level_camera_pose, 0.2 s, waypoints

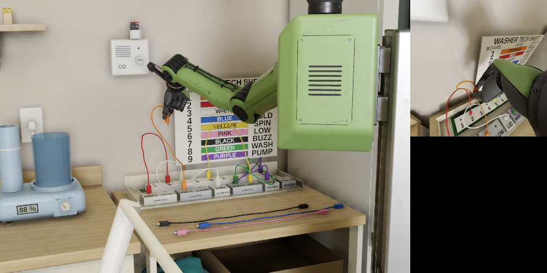R -128 268 1811, -37 90 24, 43 -6 90, 2, tips 15 34 125, 16 57 125, 6 45 63, -10 43 56. Base. Camera 542, 0 19 98, 100 1 0
R468567703463590524543494590002t500500500i500500500m500500500r500500500 B500500500

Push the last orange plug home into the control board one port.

R461564706450582527545498590000t501511497i502490496m500499500
